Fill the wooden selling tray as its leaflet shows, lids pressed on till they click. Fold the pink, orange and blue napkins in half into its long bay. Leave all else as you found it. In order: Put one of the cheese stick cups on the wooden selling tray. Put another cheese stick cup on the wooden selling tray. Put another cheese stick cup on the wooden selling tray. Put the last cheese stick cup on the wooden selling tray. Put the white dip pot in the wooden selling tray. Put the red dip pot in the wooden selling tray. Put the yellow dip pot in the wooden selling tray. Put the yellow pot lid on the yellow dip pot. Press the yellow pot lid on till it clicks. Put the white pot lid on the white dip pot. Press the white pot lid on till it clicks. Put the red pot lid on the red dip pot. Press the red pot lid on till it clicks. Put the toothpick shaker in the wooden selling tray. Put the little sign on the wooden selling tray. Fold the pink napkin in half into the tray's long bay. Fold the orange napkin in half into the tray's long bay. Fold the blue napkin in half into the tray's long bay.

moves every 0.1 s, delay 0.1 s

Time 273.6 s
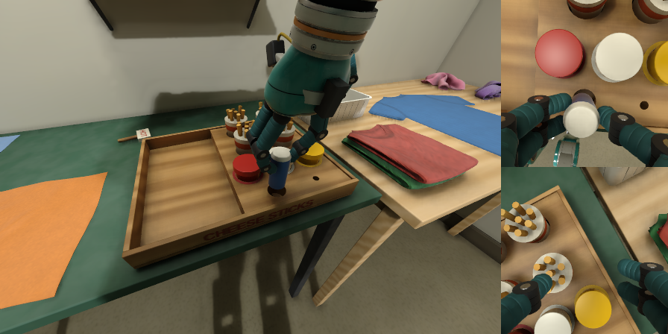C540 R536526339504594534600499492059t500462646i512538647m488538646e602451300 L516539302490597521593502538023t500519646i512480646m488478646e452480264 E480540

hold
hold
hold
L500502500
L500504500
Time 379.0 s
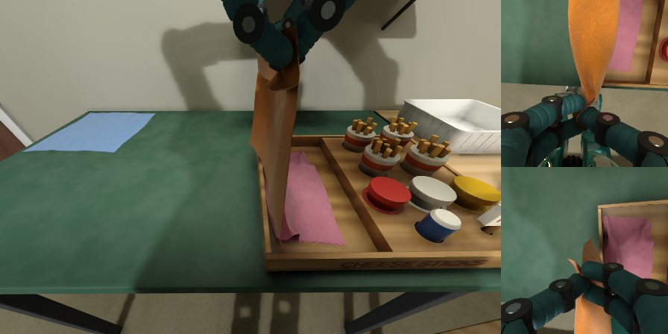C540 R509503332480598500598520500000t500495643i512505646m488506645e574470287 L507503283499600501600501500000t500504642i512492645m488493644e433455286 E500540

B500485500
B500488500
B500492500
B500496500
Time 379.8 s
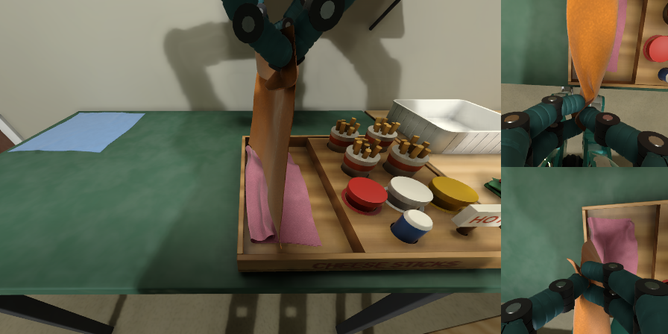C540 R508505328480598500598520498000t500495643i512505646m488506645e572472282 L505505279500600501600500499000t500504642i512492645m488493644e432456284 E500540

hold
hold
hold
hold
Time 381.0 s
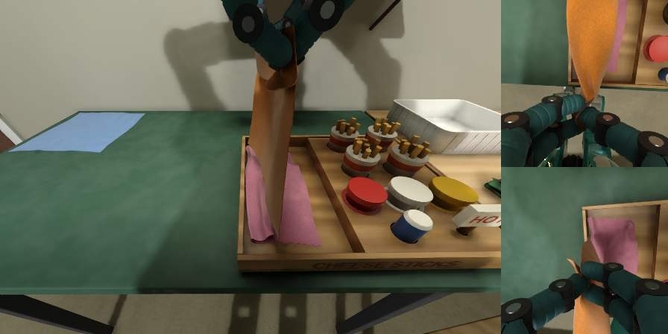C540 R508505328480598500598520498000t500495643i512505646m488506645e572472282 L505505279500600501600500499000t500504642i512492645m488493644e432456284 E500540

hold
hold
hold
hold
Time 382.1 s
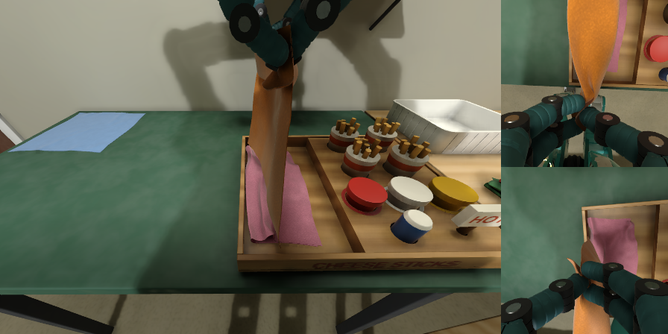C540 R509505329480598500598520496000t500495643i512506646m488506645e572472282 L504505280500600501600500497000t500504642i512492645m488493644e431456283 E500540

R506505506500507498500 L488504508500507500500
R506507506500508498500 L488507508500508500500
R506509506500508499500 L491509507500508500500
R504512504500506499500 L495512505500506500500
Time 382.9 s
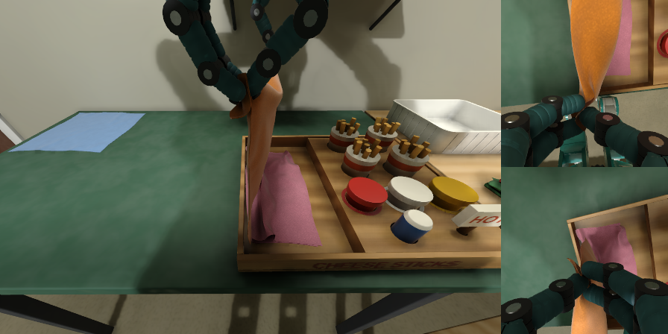C540 R512512332484599503597517481000t500495643i512506646m488506645e574474281 L498512284500600501598500481000t500504642i512492645m488493644e425461283 E500540

hold
hold
L500500500
hold
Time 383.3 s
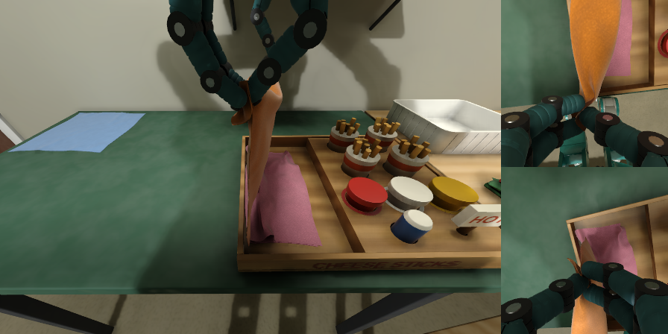C540 R512513332484599503597517481000t500495643i512506646m488506645e574475281 L499513284500600501598501481000t500504642i512492645m488493644e425462283 E500540

hold
hold
hold
hold
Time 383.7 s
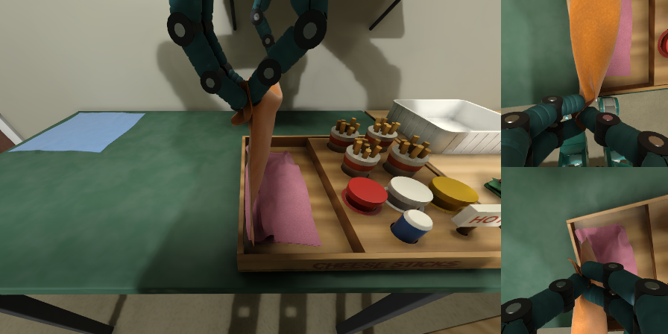C540 R512513332484599503597517481000t500495643i512506646m488506645e574475281 L499513284500600501598500481000t500504642i512492645m488493644e425462283 E500540

hold
hold
hold
hold
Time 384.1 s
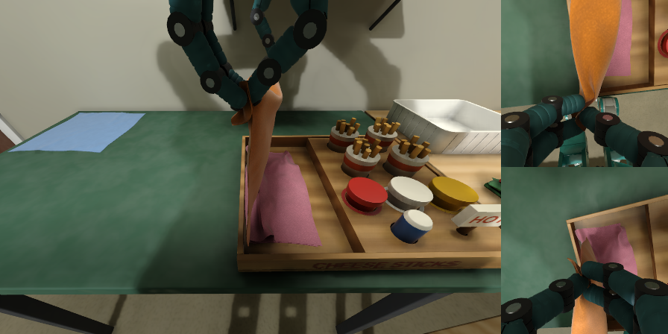C540 R512513332484599503597517481000t500495643i512506646m488506645e574475281 L499513284500600501598500481000t500504642i512492645m488493644e425462283 E500540

R501501500 L502501500
R503502500 L504502500500499500500
R506505500500499499500 L507505500
R508507500 L511507500500499500500
R509509500499498498500 L513509500500498500500
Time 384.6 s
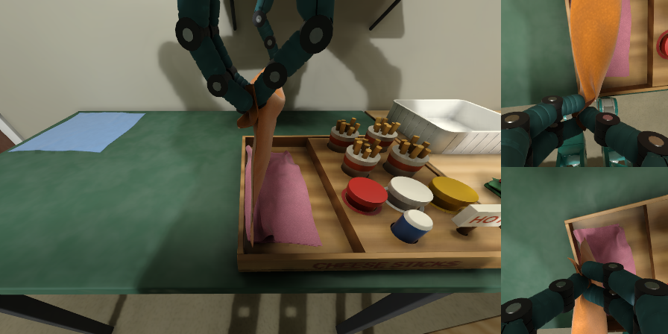C540 R514514332484599503597516482000t500495643i512506646m488506645e575476281 L501515284500600501598500482000t500504642i512492645m488493644e428463284 E500540

R510511501499498498500 L514510500
R510512501500497498500 L514511499500498500500
R509512500500497498500 L514512500500497500500
R509512500500497498500 L514512500501497500500
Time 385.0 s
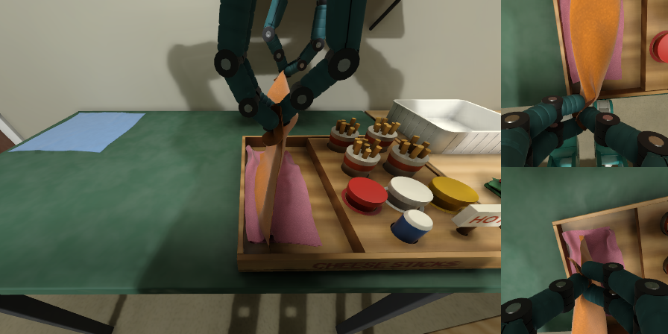C540 R518519332487599502598513486000t500495643i512506646m488506645e577478280 L507519284499600501599501486000t500504642i512492645m488493644e434466284 E500540

R509513501500497498500 L514513499500497500500
R508513501500497498500 L513513499500497500500
R508513500500498498500 L513513500500497500500
R508513500500498498500 L513513500500498501500
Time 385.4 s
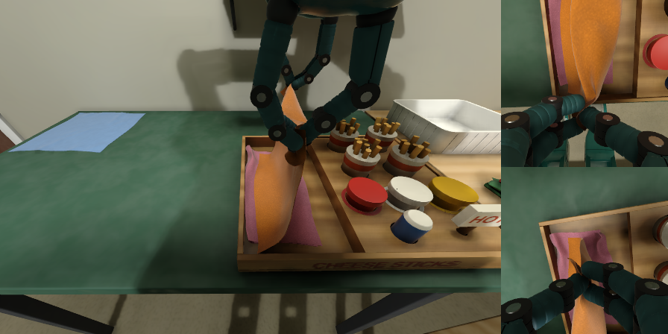C540 R522525332490599501599510490000t500495643i512506646m488506645e579480279 L513525284499600501599501490000t500504642i512492645m488493644e440469284 E500540

R508513500500498498500 L513514500501498501500
R507513500500498498500 L513513499501498501500
R507513500500498499500 L513514499500498501500
R507514501500498499500 L512514500500498501500
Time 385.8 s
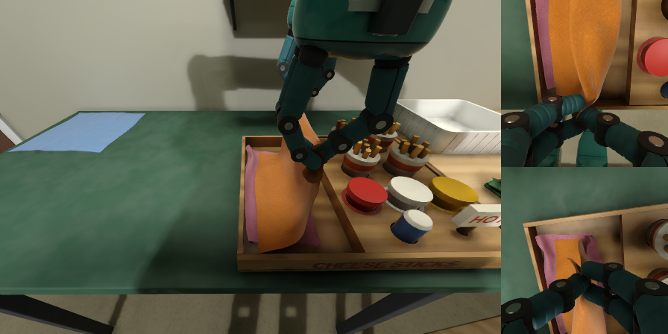C540 R525530332493600501599508492000t500495643i512505646m488506645e580482278 L518530284498600501600503493000t500504642i512492645m488493644e445471284 E500540

R507514501500498498500 L512513500500498502500
R506512500500498498500 L511512499500498502500
R505510500500498499500 L509510500501498501500
R504508500 L506508500
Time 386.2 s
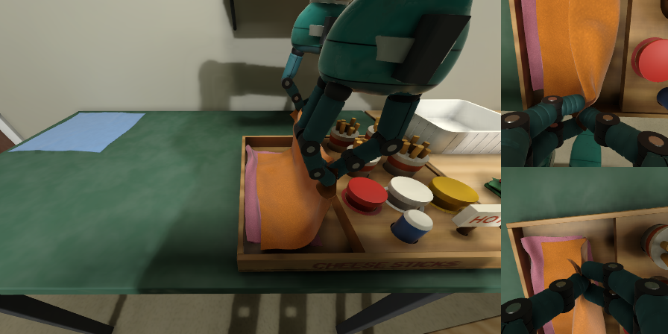C540 R528535332495600500600505495000t500495643i512505646m488506645e581484278 L523536283495600501600505496000t500504642i512492645m488493644e452473283 E500540

R502505500500499499500 L504505500
R501502500 L502502500
R500500500500500500500
L500500500
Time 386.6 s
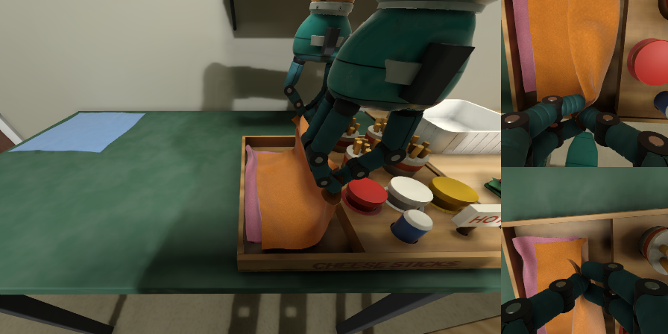C540 R529538332496600500600504497000t500495643i512505646m488506645e582485277 L525538283495600502600505497000t500504642i512492645m488493644e454474283 E500540

hold
hold
R500502500 L500502500499499501500
R499504500 L500504500
R497507499500499501500 L500507499500500501500
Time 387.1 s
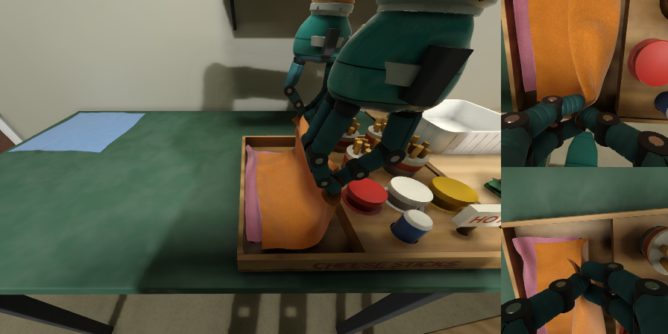C540 R529539332495600500600505497000t500495643i512505646m488506645e582485277 L525539283494600501600506498000t500504642i512492645m488493644e454475282 E500540

R496510498500499502500 L499510498501500501500
R495513498 L498512498500499502500
R493513499500499502500 L496513498500499502500
R491513499500499502500 L495513498500499502500
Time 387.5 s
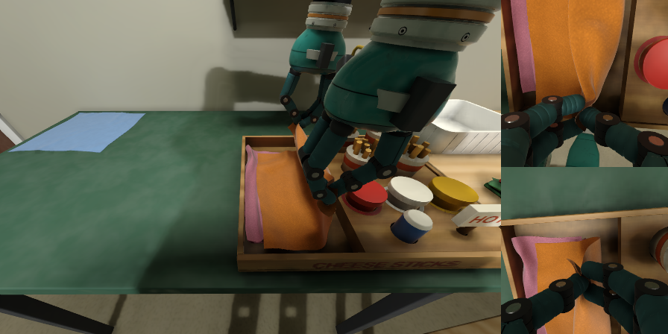C540 R527543331493600500600507498000t500495643i512505646m488506645e581487277 L524543283492600501600508498000t500504642i512492645m488493644e455477282 E500540

R490512498500500502500 L493512498500499502500
R488510498500500502500 L491511499500500502500
R487509499500500502500 L488510499500500502500
R486509499500500502500 L488510499500500502500
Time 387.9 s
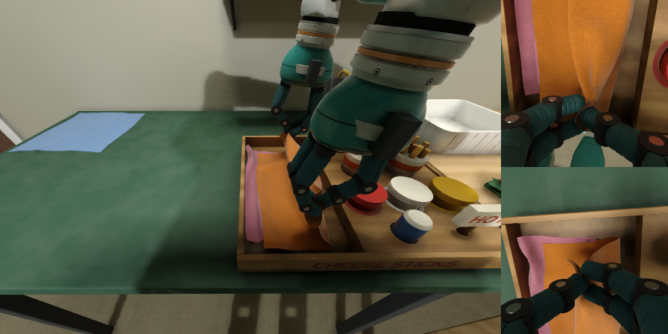C540 R522548331490599500599510498000t500495643i512505646m488506645e578491277 L520549282488599501599512499000t500504642i512492645m488493644e453479282 E500540

R487510499500500502500 L489510498500500502500
R488511499 L492511498
R490512499 L495512499500500500500
R493513499500500499500 L497513500500500498500
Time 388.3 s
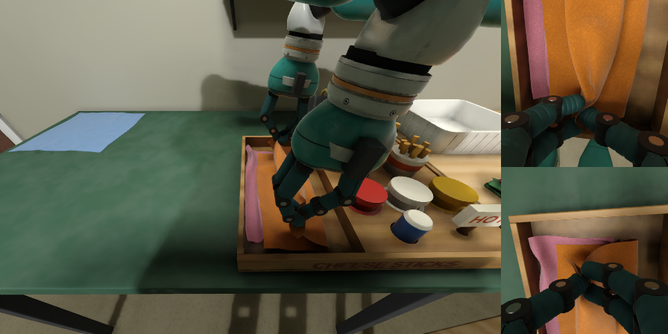C540 R516553330488599500599512498000t500495643i512505646m488506645e574493277 L516553281487599501599513499000t500504642i512492645m488493644e451482282 E500540

R496514499500500497500 L499514499500500496500
R499513500500500496500 L501512499500500496500
R501510500501500496500e492505499 L504510500500500496500
R503507501501500496500e495504499 L504507501500500497500
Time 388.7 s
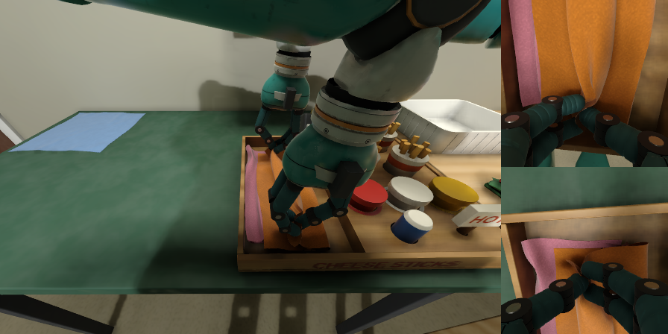C540 R516558330492600499600508499000t500495643i512505646m488506645e571494277 L517558281492600501600508499000t500504642i512492645m488493644e449485282 E500540

R503505500 L504504500500500498500
hold
hold
hold
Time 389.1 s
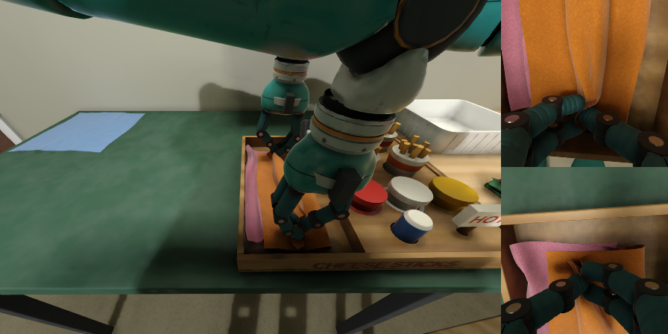C540 R517560330495600500600505499000t500495643i512505645m488506645e570496277 L518560281494600501600506499000t500504642i512492645m488493644e448486281 E500540

hold
R501501500 L500501500
R502502500500500499500 L501502500500500499500
R503503500 L502503500
R503504500500500498500 L503504500500500498500
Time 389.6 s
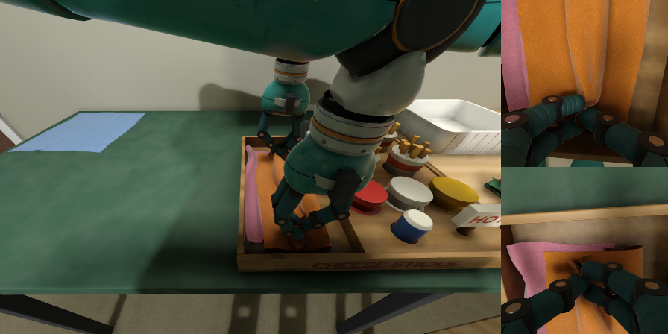C540 R517560330496600500600504499000t500495643i512505645m488506645e570496276 L518560281495600501600505499000t500504642i512492645m488493644e448487281 E500540

R503505501 L503505500
R503505501500500498500 L503505500500500499500
R503503500 L502503499500500499500
R502502500 L501502499500500499500
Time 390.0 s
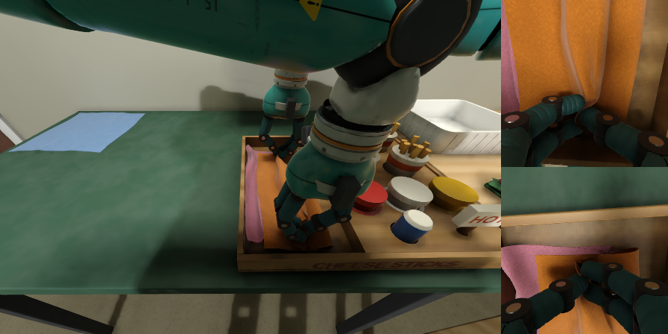C540 R519562330499600500600501499000t500495643i512505645m488506645e570496276 L520562281497600501600503499000t500504642i512492645m488493644e449488281 E500540

L501501500
Ri500490495
hold
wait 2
R499500500t500510495i500491496m500491496 L498500500t500492496i500509497m500507497
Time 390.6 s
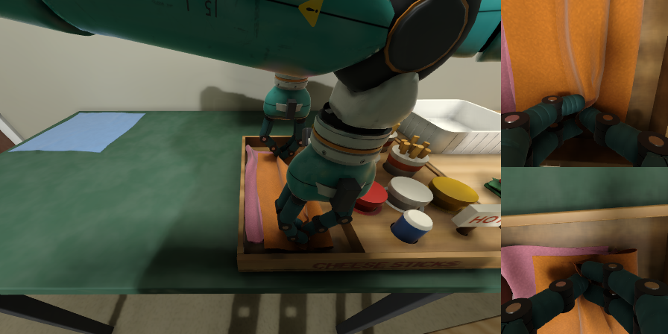C540 R519562330499600500600501498000t500495643i512505645m488506645e570496276 L520563281497600501600503499000t500504642i512492645m488493644e449488281 E500540

R498499500t500503498i500498498m500497498 L497499500t500500499i500502499m500501499
R498499500t500493501i500506500m500506500 L497499500t500509502i500495501m500494501
R498500500t500492502i500507501m500507501 L497500500t500511503i500493501m500492502
R498500500t500487503i500511502m500511502 L497500500t500515503i500489502m500488502
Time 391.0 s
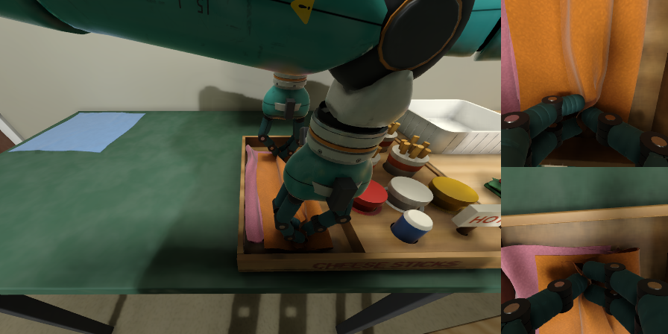C540 R518562330499600500600501498002t500490644i512509645m488509645e569496276 L519562281497600501600503499004t500511644i512489645m488489645e447488281 E500540

R498500500t500492501i500507501m500507501 L497500500t500508502i500493501m500493502
R498500500t500494501i500506501m500505501 L497500501t500507501i500493501m500493501
R498500500t500497500m500504500 L496500501
R498500500i500503500 L496500500t500505500i500495500m500495500
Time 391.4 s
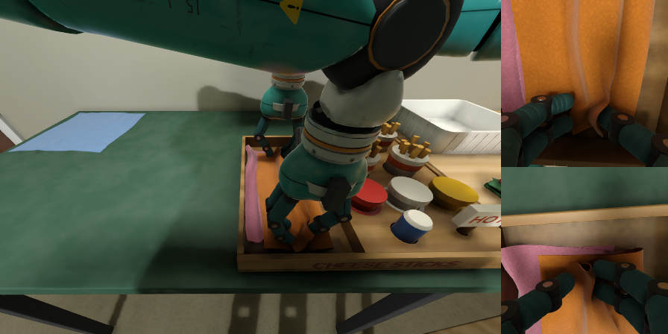C540 R517562330499600500600501498017t500482646i512516647m488516647e569496277 L517562281497600501600503499021t500520646i512481647m488481647e446488281 E500540

R497500500t500497500i500504500m500504500 L497500499t500503500
L498500499t500505500i500495500m500495500
R498500500t500496500i500503500m500503500 L497500500t500503500
R498500500i500502500 L497500500t500505500i500495500m500495500
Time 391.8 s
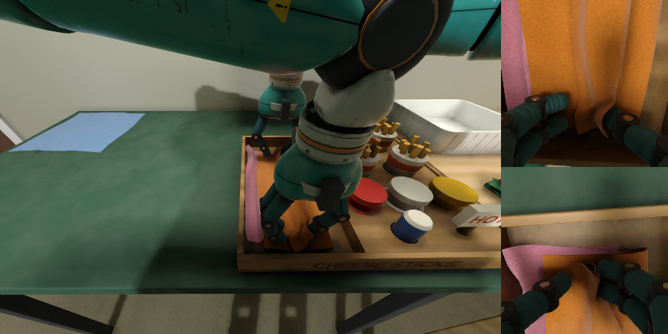C540 R516562330499600500600501498024t500479646i512520647m488520647e568496277 L516562281497600501600503499032t500525646i512476647m488476647e445488281 E500540

R497500500t500497500i500503500m500503500 L497500500t500503500
R498500500t500498500 L497500501t500505500i500495500m500495500
R498500500t500497500i500503500m500504500 L496501501t500503500i500497500m500497500
R498500500 L497501500t500505500i500495500m500495500
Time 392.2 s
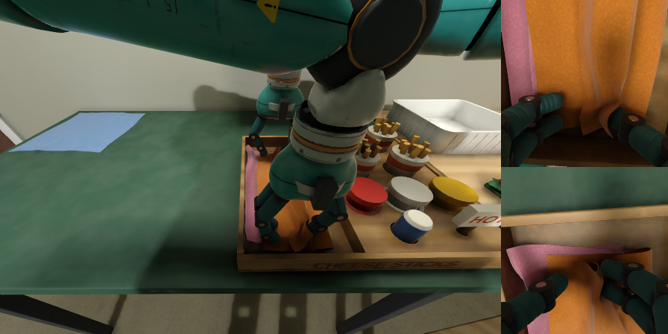C540 R515562330499600500600501498030t500476646i512523647m488523647e567496277 L515562281497600501600503499040t500529646i512472647m488472647e444488281 E500540

R498500500i500502500m500502500 L497500499
hold
hold
hold
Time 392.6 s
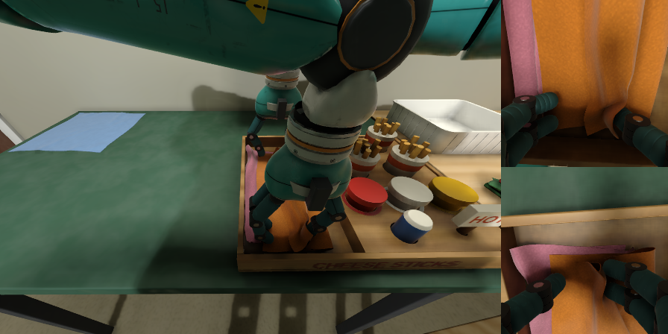C540 R515562330499600500600501498034t500474646i512525647m488525647e566496277 L514562281497600501600503499048t500533646i512468647m488468647e443488281 E500540

Lt500499500i500501500m500501500
R500499500500500499500t500501500i500499500m500499500 L501499500t500497500i500503500m500503500
R501499500 L502498501t500493499i500505499m500506499
R501498500500500498500t500503500i500497500m500497500 L503497501t500486497i500511498m500511498
R502498499t500505499i500496499m500496499 L504498500t500481494i500515496m500515496
R502498499500500498500t500504500i500496500m500497500 L505498500t500486496i500512497m500511497
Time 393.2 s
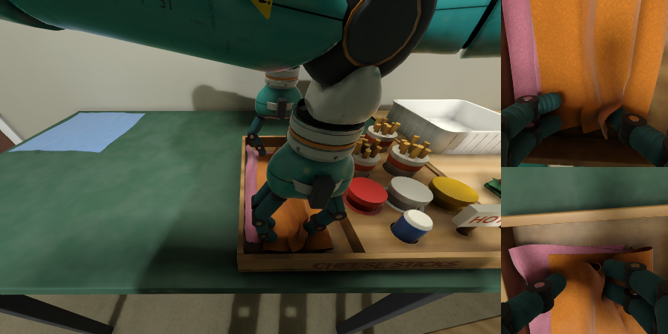C540 R515562330501600500600499498031t500476646i512523647m488523647e566495277 L515562281497600501600503499032t500524644i512475646m488475646e444487281 E500540

R503499500500500498500t500503499i500497499m500497499 L505498500500500501500t500502502i500499501m500500501
R503499500500500498500t500508498i500494499m500494499 L506499500t500506503i500496502m500497502
R504499500t500504500i500495500m500496500 L507500500500500501500t500500501i500500501m500501501
R504500500500500499500t500503501m500497501 L507500500t500499501i500502501m500502501
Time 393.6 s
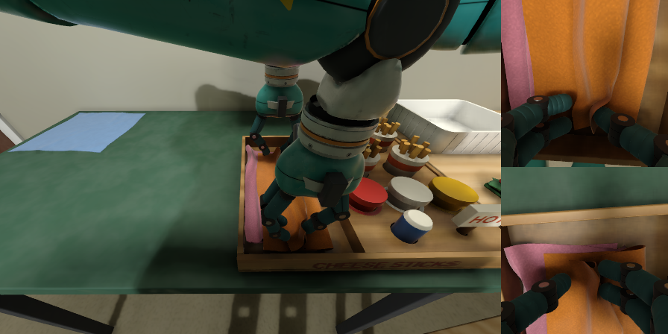C540 R516561330503600500600497498022t500480645i512520646m488520646e566495277 L517561281496600501600504499022t500519644i512479645m488480645e446487281 E500540

R503500500500500499500t500502501i500496501m500497501 L505500500t500498501
R502500500t500501500i500499500m500499500 L502501500500500501500t500499502i500502501m500502501
R501502500t500506498i500495499m500495499 L501502500t500498501i500503501m500503501
R501504500t500501500i500499500m500498500 L500504500i500504500m500504500
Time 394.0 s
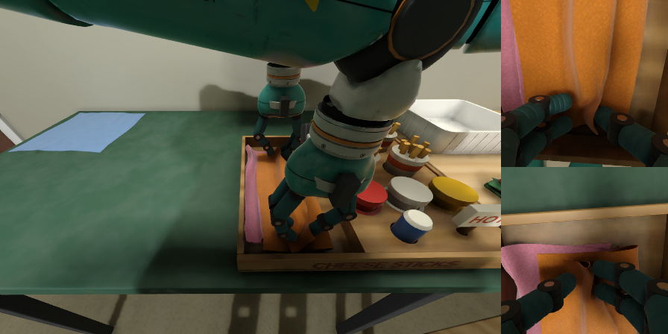C540 R518561330505600500600495498014t500484645i512515647m488516647e567494277 L519561281495600501600505499019t500518645i512481646m488482646e449487281 E500540

R500506500t500504499i500496499m500497499 L500506500i500501500m500501500
R499505500t500498501i500501500m500500501 L500506500t500493498i500504499m500505499
R499504500 L500504500t500499500i500502500m500501500
R500503500 L500503500t500497499i500503499m500503499
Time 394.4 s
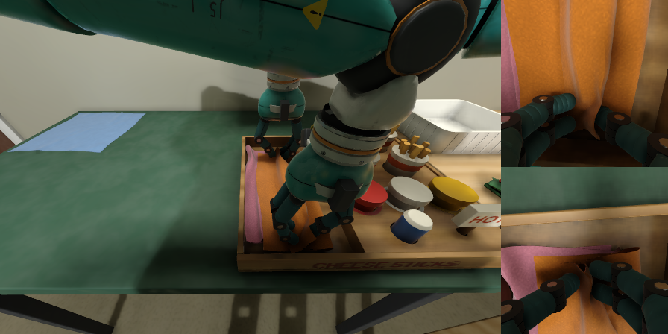C540 R518563330505600500600495498009t500487644i512512646m488514646e566495277 L519563281495600501600505499013t500515645i512484646m488485646e449488280 E500540

Lt500494498i500506498m500506498
hold
Lt500496499i500503499m500504499
Lt500500501i500501500m500501500
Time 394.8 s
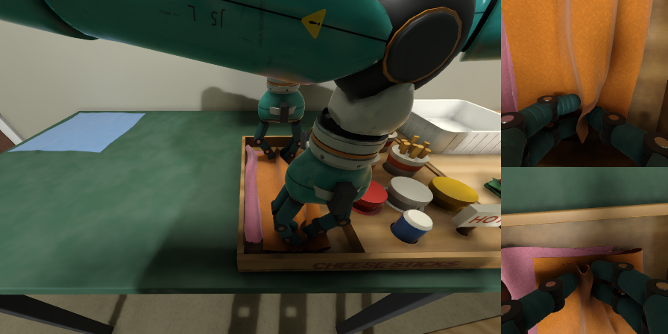C540 R518564330504600500600496498012t500485645i512514646m488514647e566496277 L519564281495600501600505499001t500508643i512490645m488491645e449489280 E500540

Lt500502501i500499501m500499501
hold
Rt500499501 Lt500502501m500499501
Li500499501m500499501
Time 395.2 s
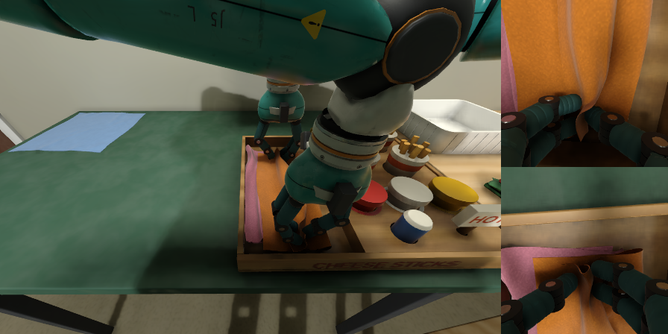C540 R518564330504600500600496498012t500485645i512514646m488514647e566496277 L519564281495600501600505499003t500510644i512489646m488490646e449489280 E500540

Lt500502501
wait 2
Rt500496500i500503500m500503499 Lm500499500
Rt500495500 Lt500504501i500498500m500497500
Rt500495500 Lt500507501i500496500m500494500
Rt500496500m500501500 Lt500507501i500495500
Lt500507501m500495501
